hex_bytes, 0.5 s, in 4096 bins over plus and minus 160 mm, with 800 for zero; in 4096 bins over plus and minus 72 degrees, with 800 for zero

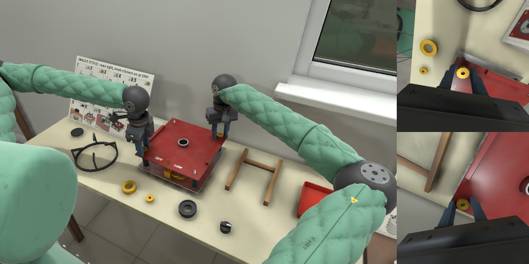R 95 629 765, 0 100 0, -96 0 -26, 36. L -188 630 675, 0 100 0, 30 0 95, 36. Base. Camera 731, 1 63 78, 100 -2 0

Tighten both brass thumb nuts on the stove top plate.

8038098007FB7FBDD2D6B8038088018047FF197ABF800800800
